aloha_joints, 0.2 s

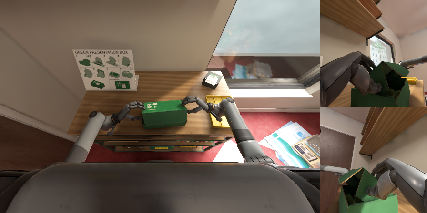R joints 5 30 -4 78 131 -82 -67, 459 -156 926, -15 91 -38, 50 41 76, 35, tips 17 23 123, 26 75 125, 6 75 125, -15 73 121. L joints -13 27 -5 100 129 -61 -71, 426 110 927, 9 -91 -39, -58 27 -77, 45, tips 17 -16 124, 26 -78 125, 6 -78 124, -15 -77 121. Torso joints 750. Base. Head 0 58. Camera 119 0 1490, 53 0 -85, 0 -100 0
[-0.220, 0.472, -0.091, 1.741, 2.245, -1.067, -1.236, 0.47, 0.017, -0.016, 0.124, 0.026, -0.078, 0.125, 0.006, -0.078, 0.124, -0.015, -0.077, 0.121, 0.083, 0.522, -0.070, 1.362, 2.278, -1.430, -1.176, 0.37, 0.017, 0.023, 0.123, 0.026, 0.075, 0.125, 0.006, 0.075, 0.125, -0.015, 0.073, 0.121, 0.750, 0.000, 0.000, 0.000, 0.000, 1.014]

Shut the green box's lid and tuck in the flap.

[-0.231, 0.489, -0.097, 1.768, 2.240, -1.042, -1.191, 0.66, 0.017, -0.005, 0.124, 0.027, -0.089, 0.125, 0.006, -0.091, 0.124, -0.016, -0.089, 0.121, 0.082, 0.521, -0.071, 1.364, 2.278, -1.430, -1.175, 0.37, 0.017, 0.021, 0.123, 0.026, 0.074, 0.124, 0.006, 0.074, 0.124, -0.015, 0.073, 0.121, 0.750, 0.000, 0.000, 0.000, 0.002, 1.013]
